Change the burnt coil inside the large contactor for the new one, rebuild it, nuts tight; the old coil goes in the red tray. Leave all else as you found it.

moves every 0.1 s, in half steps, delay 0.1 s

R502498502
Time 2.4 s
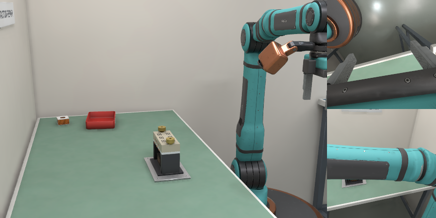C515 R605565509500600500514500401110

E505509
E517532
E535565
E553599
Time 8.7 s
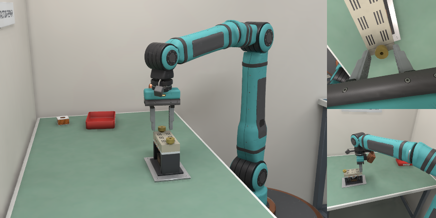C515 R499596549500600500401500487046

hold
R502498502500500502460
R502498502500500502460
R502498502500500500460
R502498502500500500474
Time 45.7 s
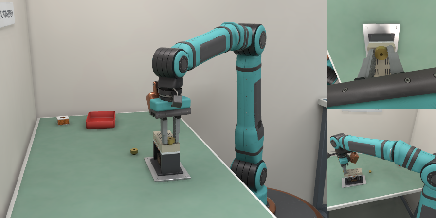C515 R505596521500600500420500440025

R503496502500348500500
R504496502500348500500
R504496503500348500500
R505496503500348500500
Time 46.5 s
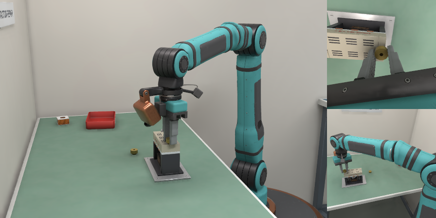C515 R505596521500600500567500426025

R504496504500348500500
R504496505501348502500
R504496505501348502500
R503496504502348502500
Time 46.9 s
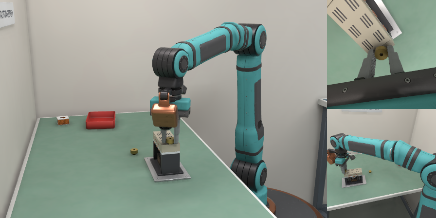C515 R505596521500600499600500500025

R502496504502348500500
R503496505502348500500
R503496503502348501500
R502496504502350501500
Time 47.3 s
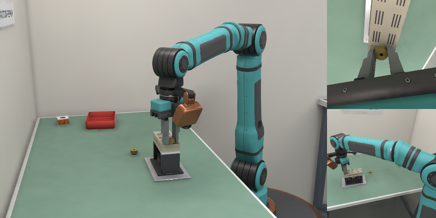C515 R505596521500600500567500574025

R501496504501350501500
R502496503500350500500
R501496504500348500500
R502496504500348502500
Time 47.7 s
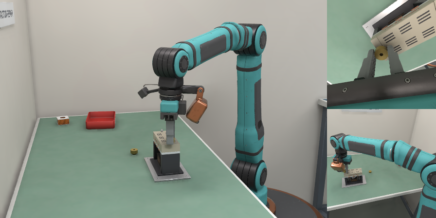C515 R505596521500600500491500600025

R502496502500356502500
R501496503500396500500
R501496503500440500500
hold
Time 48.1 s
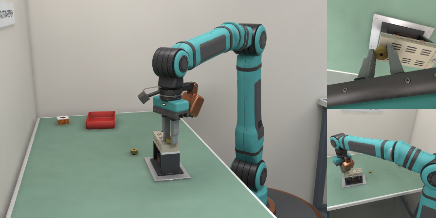C515 R505596521500600500433500574025

hold
hold
hold
hold
R501496501500502500510
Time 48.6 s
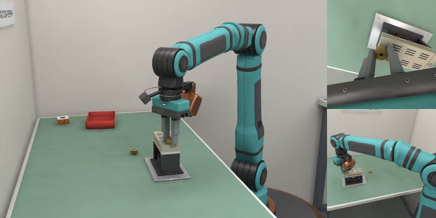C515 R505596521500600500431500572025

R501496501500512500500
R503498503500550500500
R503498503500594500500
R503498503500626500500
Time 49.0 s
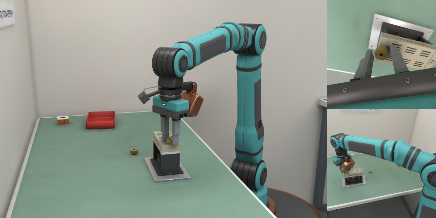C515 R505596521500600500448500585035

R501496503500642500500
R501496503500648500500
R502496502500650500500
R502498502500650500500
